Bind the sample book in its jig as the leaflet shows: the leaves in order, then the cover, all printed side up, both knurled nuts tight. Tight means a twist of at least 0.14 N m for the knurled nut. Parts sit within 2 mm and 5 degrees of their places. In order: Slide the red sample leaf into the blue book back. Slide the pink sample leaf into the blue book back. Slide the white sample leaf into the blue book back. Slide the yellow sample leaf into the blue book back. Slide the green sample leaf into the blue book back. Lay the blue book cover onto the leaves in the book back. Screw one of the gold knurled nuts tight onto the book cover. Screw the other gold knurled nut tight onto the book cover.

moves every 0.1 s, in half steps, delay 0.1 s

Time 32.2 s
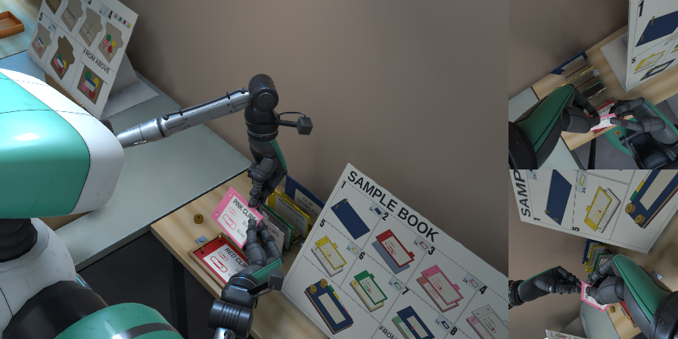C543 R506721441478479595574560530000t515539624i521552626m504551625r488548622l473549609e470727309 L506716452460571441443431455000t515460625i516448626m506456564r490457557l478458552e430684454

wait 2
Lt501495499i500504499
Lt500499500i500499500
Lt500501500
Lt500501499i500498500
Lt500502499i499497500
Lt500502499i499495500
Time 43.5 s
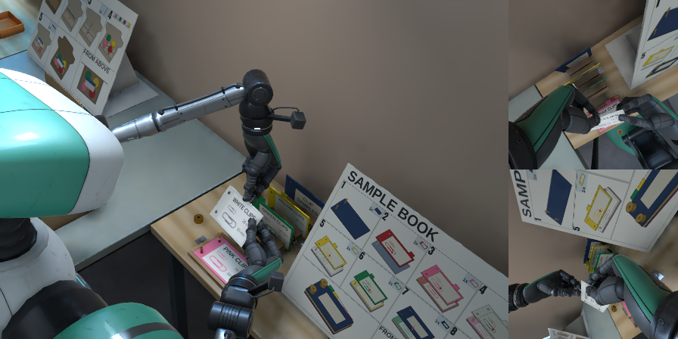C543 R505721441478477595574560531000t515539624i521552626m504551624r488548622l472549610e472726308 L503716457460570441443431456000t515460624i516447626m507455565r490458557l478459553e427683456

Rr500499499 Lt501496499i501504499
Lt501500500i500501500
Lt500501500i500499500
Lt500502500i500498500
Lt500502500
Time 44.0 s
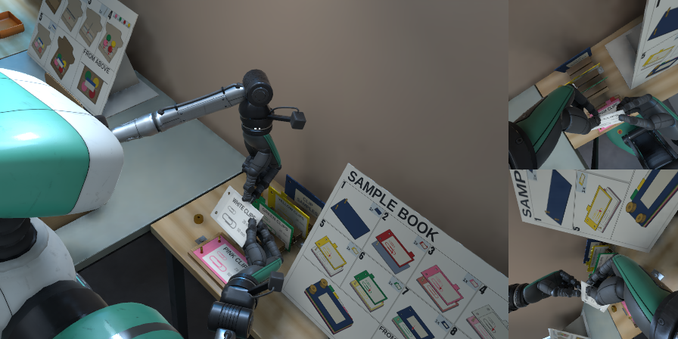C543 R505721441478477595574560531000t515539624i521552626m504551624r487549622l472549610e472726308 L503716457460570441443431456000t515462625i517446626m507455565r490458557l478459552e427683456

Lt500502500i499497500
Lt500505500i499494500m500500502r500501502l500501502
Lm500499504r500503503l500501504
Lm500501506r500501506
Lm500500504l500500503
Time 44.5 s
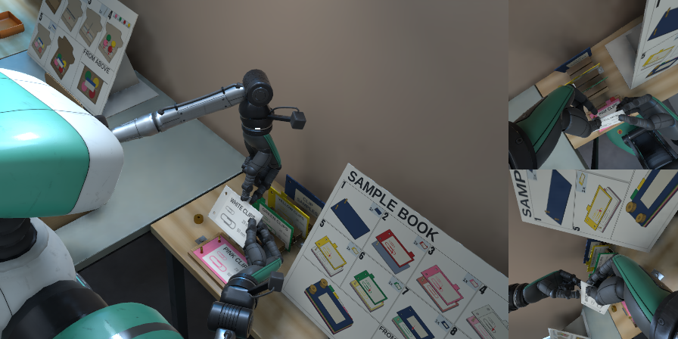C543 R505721441478477595574560531000t515539624i521552626m504551624r487548622l472549610e472726308 L503716457460570441443431456005t515467625i516440626m507455569r490460561l478460556e427683456

Lr500500503
Lm499500502r500500502l500500502
L504492506r500500502
L515478520502498498500m500500502r500500502
R500502498498500504500 L521478527510498492500t500502500i499498500m500500502
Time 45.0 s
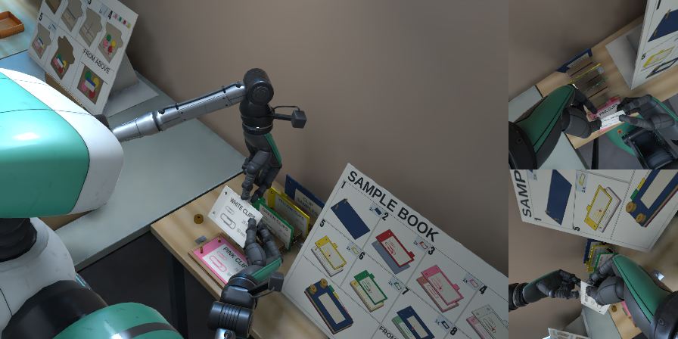C543 R505721441478477595574560531000t515539624i521552626m504551624r487548622l472549610e472726308 L503715457460570441443431456005t515467625i516439626m506456572r490460565l478460558e428682456

R498506496490502508500e504500498 L523492525517496481500r500500501l501501501
R496512494482502515500 L521508521523494475500m500501501
R494516492479502519500 L519514519527494473500m500501501
R494518490475502523500 L521514517527494473500
R494520490473502525500e516498504 L521516517527494473500
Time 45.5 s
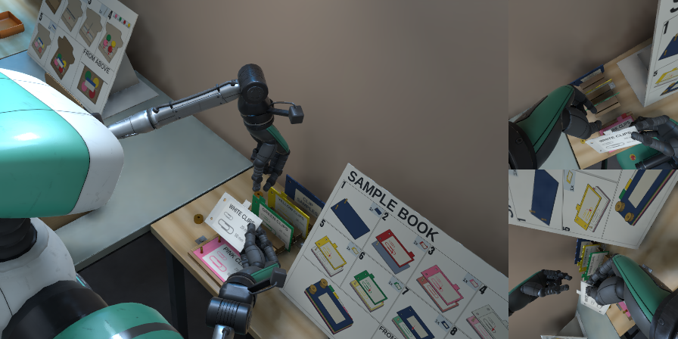C543 R505725440482489598565573520000t515539624i521552626m504551624r487548622l472549610e472726308 L510716465478587456434453441007t515469625i515438626m506456575r490460566l479461559e424684458

R496520490473502525500e528498507 L521514517527494473500
R496520490473502523500e522498511 L521516517527494473500
R494520490473502525500e511502518 L521518517525494473500
R494518492473502525500e509502524 L521516517525494471500
R496520492473502523500e509502528 L521516517527494471500
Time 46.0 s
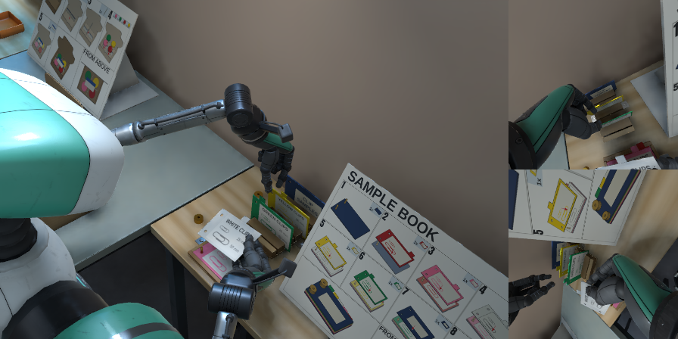C543 R503731437484509598548588499000t515539624i521552626m504551624r487548622l472549610e476726311 L517721470502597477430485430007t515469625i515438626m506456575r490460566l479461559e416690458

R496520492473502523500e509500530 L521516517527494473500
R496518492477502521500e507500528 L518516513523496475500
R496514494480502517500e507498524 L514512510517496479500
R498510496486502510500 L508508508512498488500
hold
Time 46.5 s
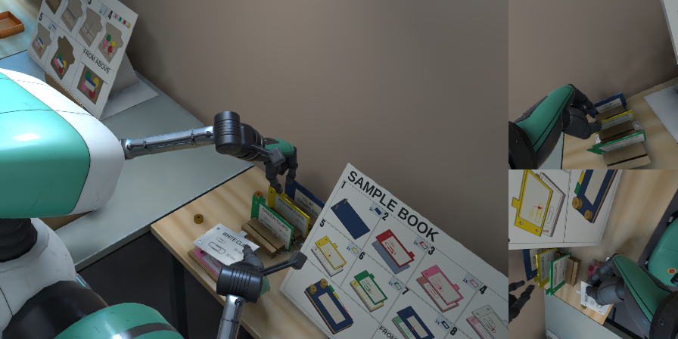C543 R503735435484525595533592481000t515539624i521552626m504551624r487548622l472549610e478726317 L522724474521598495432511428007t515469625i515438626m506456575r490460566l479461559e410694457

L500502502502500498500
L500500500
hold
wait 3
R500502500498502500500 L500512500
R500506500496504500500 L500526498
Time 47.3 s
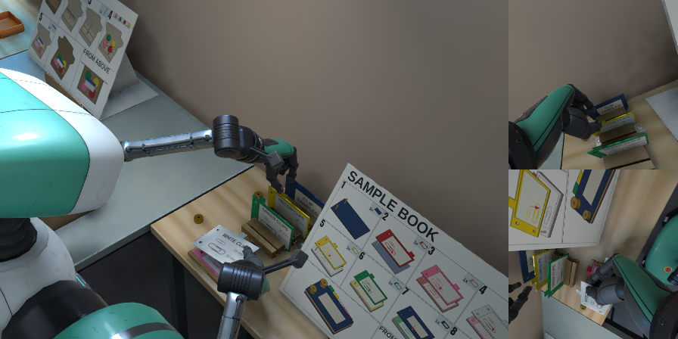C543 R503736435484526595533592480000t515539624i521552626m504551624r487548622l472549610e478726318 L522725475522598496432512428007t515469625i515438626m506456575r490460566l479461559e410695457

R500508500494504500500t500511496 L500534498
R500508498496504500500 L500530500
R500506498 L500518500
R498508498498502500500 L500506500t501496500i501505500
R498510500 Lt501494500i501507500e498494504
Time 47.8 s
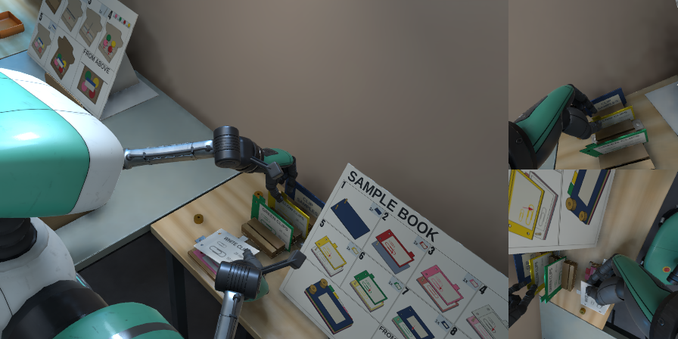C543 R503738435487529595532592477000t515539624i521552626m504551624r487549622l472549610e477726318 L522731474521598496432512428006t515468625i515438626m506457575r490460566l479461559e410697455

R498514500 Lt500494500i501507500
R500516500 Lt500495500i501507500
R500514498 Lt500495500i501506499
R500508498 Lt500495500
Lt500498499
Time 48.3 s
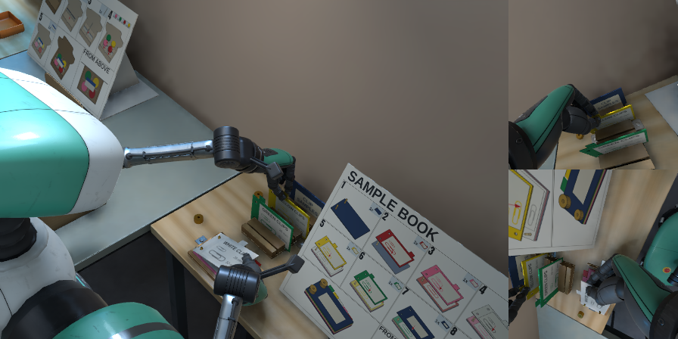C543 R502741435487529595532592476000t515539624i521552626m504551624r487549622l472549610e476726318 L522731474521598496432512428000t515461625i517447626m506457575r490460566l479461559e409696456

Lt501494498i501507498m500500498r500499499l500500499
Lt501493497i501509497m500500497r500500497l500500497
Lt500492497i501509497m500500497l501500497
Lm500500497r500500497
Lm500500497r500500497l501499498
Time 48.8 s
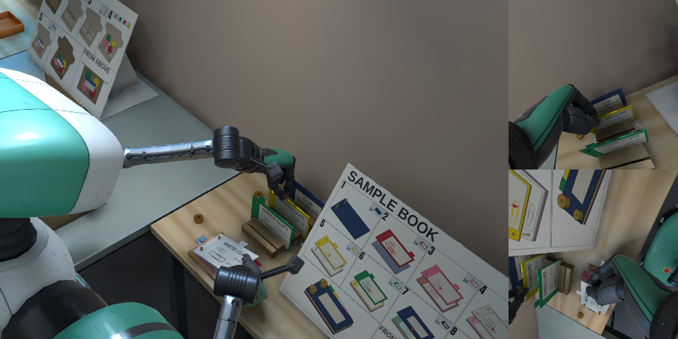C543 R502741435487529595532592476000t515539624i521552626m504551624r487549622l472549610e476726318 L522731474521598496432512428000t515461624i517448626m506456571r490460563l479461556e409696456

Lt501492498m500500497l500500498
Rt500509497i500493497r500499500 L500496498m500500497r500500497l500500498
R500498500t500503499i500498499m500499500 L500484498m500500497l500500498
Rt500499500i500501500m500501500r500501500 L500468500
R500496502496500502500t500499500i499501500m500502500l500502500 L498452500m500499498r500499498l500499499
R500494502492498502500t500498500i499502500m500503500r500503500l500503500 L498442500
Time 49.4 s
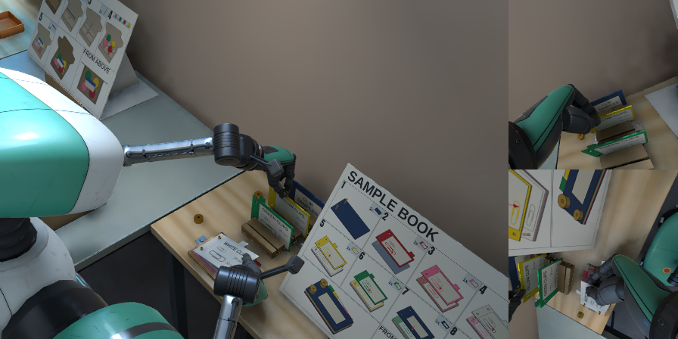C543 R502741435487530595532592476000t515537624i521553626m504552624r487549622l472549610e476726318 L522727474522598496432512428000t515461625i517448626m506456566r490460559l479460553e410695457

R500494504484496502500t500498500i500502500m500503500r500503500l500504500 L500432500
R500496506478494505500t500494500i500507500m500507500r500507500l500506500 L500424500m500500499r499499499l500499499
R500494508476492507500t500494500i500510499m500508500r501508499l500512500 L500420498
R502494504478492507500t500496500i500508499r501509500 L498420498500500502500
R510502494486496502500i500504500m500504501r500507500l500508500 L496436496494500508500
